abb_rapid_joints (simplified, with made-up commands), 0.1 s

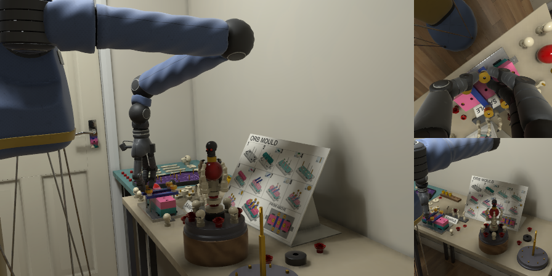R joints 86 5 -113 125 -71 -17 158, 419 105 103, 0 2 -100, 63 77 2, 15, tips 0 -19 176, 15 18 178, -15 18 177. Torso joints 839. Base. Camera 53 -1442 505, 37 92 -15, 92 -38 -5
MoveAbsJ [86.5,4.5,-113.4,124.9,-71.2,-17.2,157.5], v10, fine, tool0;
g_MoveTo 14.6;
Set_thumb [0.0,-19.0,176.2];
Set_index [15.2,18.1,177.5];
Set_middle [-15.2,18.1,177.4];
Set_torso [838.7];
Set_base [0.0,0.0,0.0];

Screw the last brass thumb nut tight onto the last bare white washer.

MoveAbsJ [86.5,4.2,-113.4,125.0,-71.7,-17.8,167.1], v20, fine, tool0;
g_MoveTo 0.3;
Set_thumb [0.0,-16.0,175.2];
Set_index [15.2,16.1,176.5];
Set_middle [-15.2,16.1,176.4];
Set_base [0.1,0.0,0.0];
